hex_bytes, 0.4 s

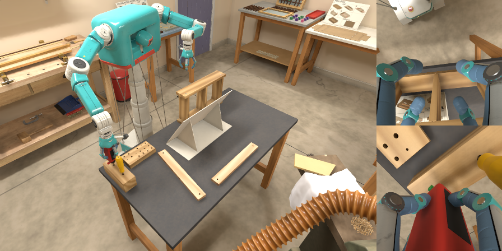R -380 877 809, -2 100 -1, -58 -2 -81, 35, tips 0 -22 122, 23 0 122, 0 26 122, -26 0 122. L -2 753 1510, -1 100 0, 12 1 99, 56, tips 0 35 123, 34 0 123, 0 -35 123, -35 0 123. Base. Camera 1033, 0 65 76, 100 -1 0

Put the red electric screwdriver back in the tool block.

8018047F8800800800D4280068C9139CD8009AD8009E79B361F7F39B47C27AA8AA8AE66898A8D0800800800800800800800800800800800800800800800
